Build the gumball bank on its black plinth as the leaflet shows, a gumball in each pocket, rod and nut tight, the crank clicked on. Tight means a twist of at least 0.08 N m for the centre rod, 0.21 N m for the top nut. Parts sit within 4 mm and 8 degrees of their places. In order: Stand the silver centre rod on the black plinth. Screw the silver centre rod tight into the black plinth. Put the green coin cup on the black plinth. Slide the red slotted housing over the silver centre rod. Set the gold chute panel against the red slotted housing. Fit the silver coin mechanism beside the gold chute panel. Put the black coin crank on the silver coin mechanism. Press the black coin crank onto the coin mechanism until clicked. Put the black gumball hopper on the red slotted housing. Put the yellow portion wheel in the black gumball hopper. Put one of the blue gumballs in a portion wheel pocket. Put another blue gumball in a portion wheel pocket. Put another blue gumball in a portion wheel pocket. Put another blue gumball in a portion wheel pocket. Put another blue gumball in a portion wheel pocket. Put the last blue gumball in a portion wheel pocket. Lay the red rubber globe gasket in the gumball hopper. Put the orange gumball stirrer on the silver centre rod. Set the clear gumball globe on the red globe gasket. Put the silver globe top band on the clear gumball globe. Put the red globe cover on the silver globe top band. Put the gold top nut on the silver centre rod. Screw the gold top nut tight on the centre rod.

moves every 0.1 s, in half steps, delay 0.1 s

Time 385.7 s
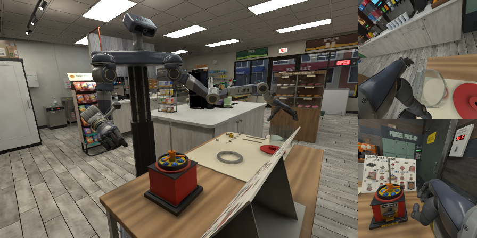C514 R451559391564576488528462412008t517531606i518564608m507543574r490540566l479539559e388564487 L655570492500599490401502513096t515532611i521375612m504374612r487374609l470379588e557528532

L492548481
L495540494
L496522501
hold
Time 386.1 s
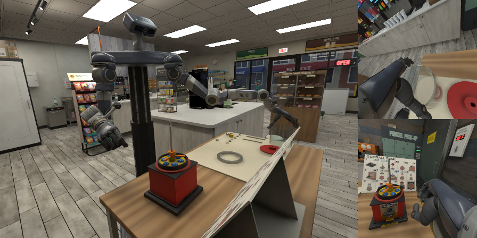C514 R451559391564576488528462412008t517531606i518564608m507543574r490540566l479539559e388564487 L655579490500599490401501513096t515532611i521375612m504374612r487374609l470379588e556529530

hold
hold
Lt500496503i500505504m500504504r500504503l501504504
Lt500495503i500506504m500505504r500505504l501505505
Lt500495503i500506504m500505504r500505504
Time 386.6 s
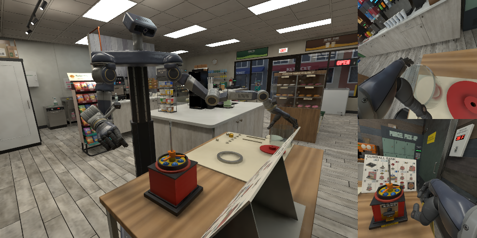C514 R451559391564576488528462412008t517531606i518564608m507543574r490540566l479539559e388564487 L655578490500599490401501513096t515530613i521378614m504376614r487376610l471381591e556529530

Li500506504m500506504r500505504l501504504
Lt500503498m500505503r500505504l501504504
Lt500505497i500504503m500505503r500505504l500504504
Li500505503m500505503r500506504l500505504
